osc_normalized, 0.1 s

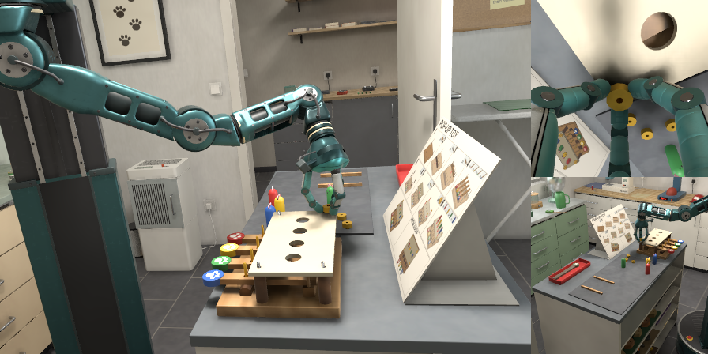R 163 566 112, 0 0 -100, -100 -7 0, 20, tips 0 -19 152, 16 9 152, -15 9 152. Base. Camera 1018 177 466, -92 27 -28, 30 95 -10

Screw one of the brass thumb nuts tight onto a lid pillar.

[0.000, 0.000, 0.000, 0.003, 0.000, -0.142, 0.93, 0.000, -0.015, 0.009, 0.021, 0.012, 0.012, -0.019, 0.006, 0.011, 0.000, 0.000, 0.000]
